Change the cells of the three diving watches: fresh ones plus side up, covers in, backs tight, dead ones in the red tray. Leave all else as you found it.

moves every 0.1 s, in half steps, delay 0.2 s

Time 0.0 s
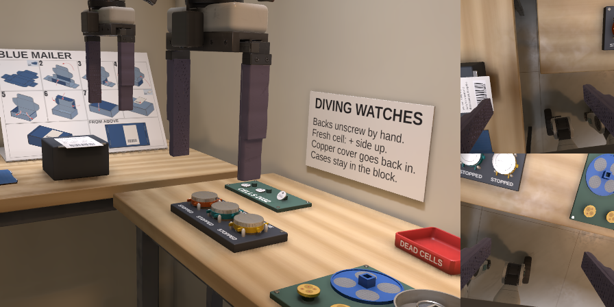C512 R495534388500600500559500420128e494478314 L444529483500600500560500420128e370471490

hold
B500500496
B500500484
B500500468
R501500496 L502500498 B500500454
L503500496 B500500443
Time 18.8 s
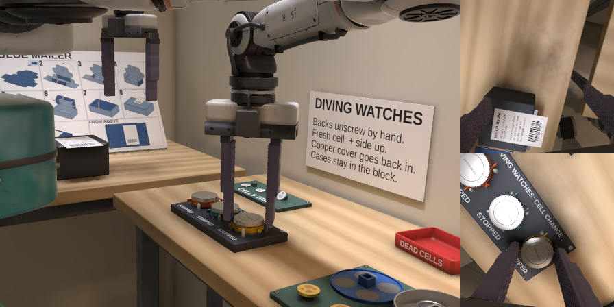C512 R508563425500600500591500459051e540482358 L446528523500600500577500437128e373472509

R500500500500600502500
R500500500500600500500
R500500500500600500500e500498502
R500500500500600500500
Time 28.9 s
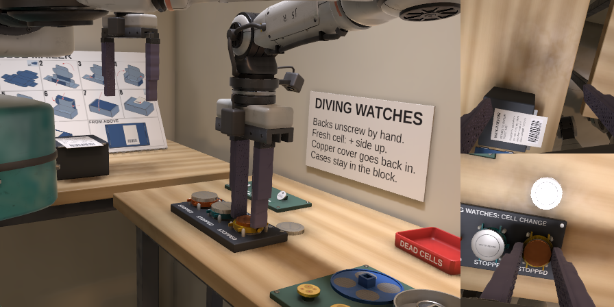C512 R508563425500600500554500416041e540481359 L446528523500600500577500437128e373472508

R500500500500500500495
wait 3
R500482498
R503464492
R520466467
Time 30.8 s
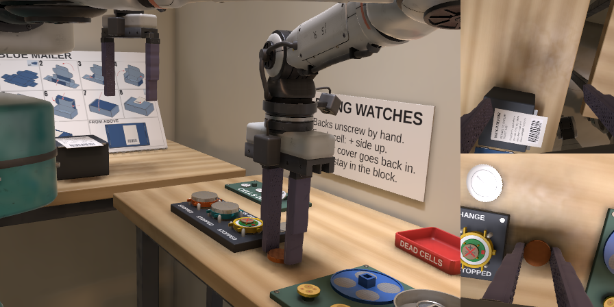C512 R519570408500600500554500416038e538484338 L446528523500600500577500437128e373471508

hold
hold
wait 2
R497474504
R492450511500500500480
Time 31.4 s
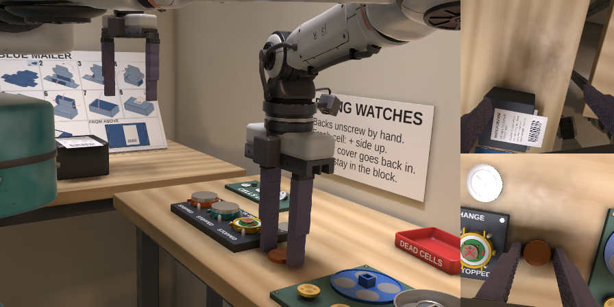C512 R519570408500600500554500416047e538484338 L446528523500600500577500437128e373471508

R478438535
R464440559
R460464566
R463492561500500500500
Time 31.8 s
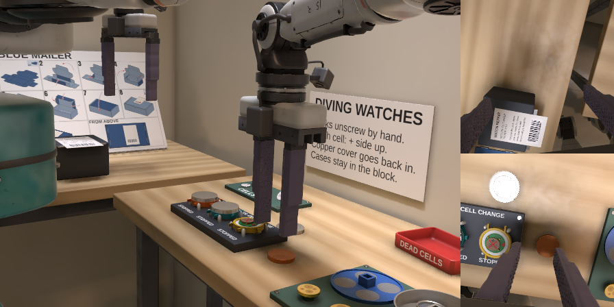C512 R514558415500600500554500416047e540480345 L446528523500600500577500437128e373471508

R472510544
R483518526e501500529
R494516509
R500510502
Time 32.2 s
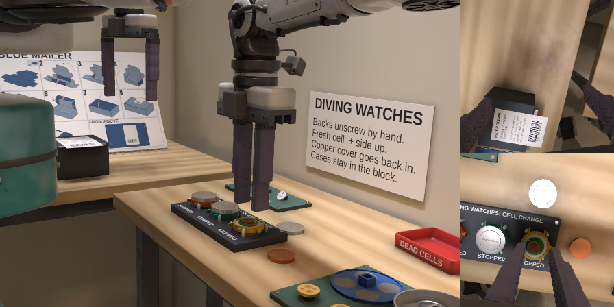C512 R508558425500600499554500416027e540480359 L446528523500600500577500437128e373471509

hold
hold
hold
R498508500
R498516500
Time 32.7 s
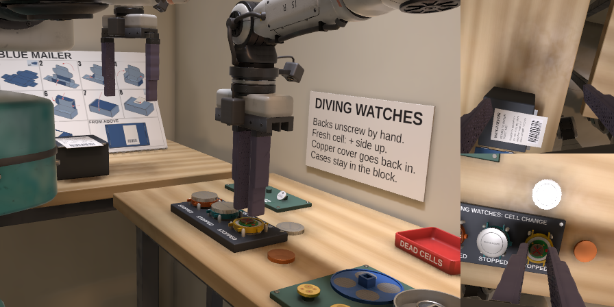C512 R508560425500600500554500416027e540480359 L446528523500600500577500437128e373471509

R498518500
R500512500
R500508500
hold
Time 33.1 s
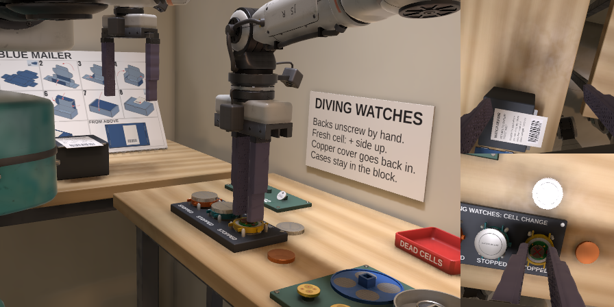C512 R508563425500600500554500416027e540481359 L446528523500600500577500437128e373471509

R500502500
R500500500500500500497
hold
hold
R500500500500500500496
